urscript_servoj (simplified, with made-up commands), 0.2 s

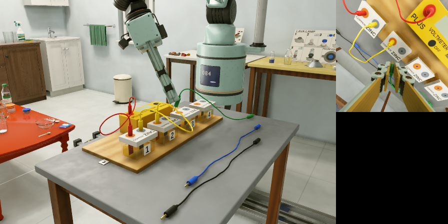R joints -7 51 89 41 47 29, 884 262 155, -3 47 -88, -80 -54 -26, 11. Torso joints 160. Camera 1572 746 388, -77 -55 -32, -59 81 0
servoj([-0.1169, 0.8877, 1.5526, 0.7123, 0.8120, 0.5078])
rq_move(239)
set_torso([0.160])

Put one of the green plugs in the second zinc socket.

servoj([-0.0642, 0.9315, 1.4870, 0.7401, 0.9418, 0.5931])
rq_move(255)
